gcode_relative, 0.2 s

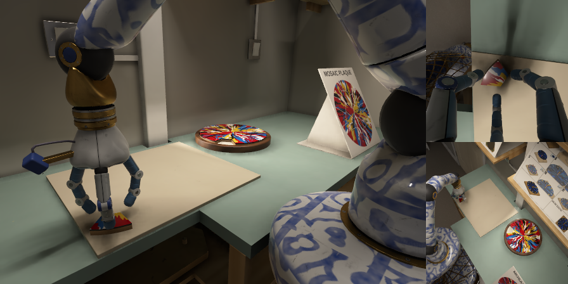R 421 292 44, 0 -1 -100, 92 -40 0, 56, tips 0 -36 147, 31 18 146, -31 18 147. Base. Camera 29 421 294, 68 -66 -32, -69 -72 1

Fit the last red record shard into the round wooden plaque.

G91 G1 X-0.2 Y1.9 Z-1.6 A0.2 B0.1 C0.3 S55.6
